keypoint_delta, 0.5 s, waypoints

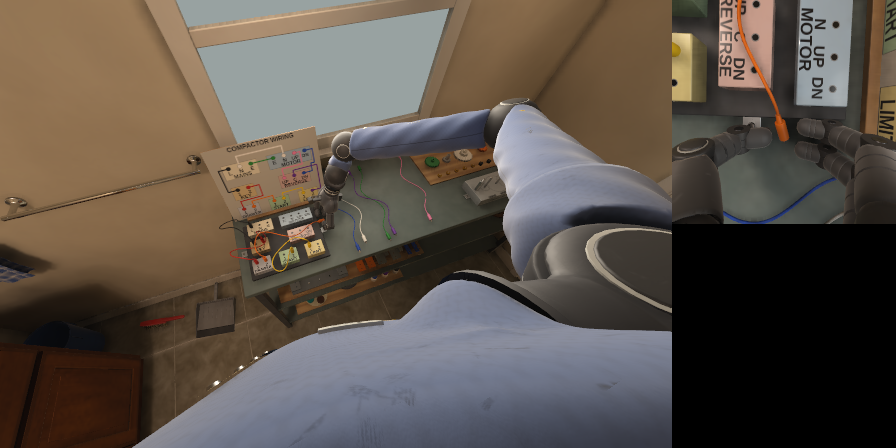R -59 862 547, -23 97 -8, -32 0 95, 27, tips 0 -26 159, 15 24 160, -15 24 160. Base. Head -19 58. Camera 1734, 0 85 52, 100 0 0

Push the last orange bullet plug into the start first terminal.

R499504499497501508503501491t500505500i500496501m500495500 B500500500
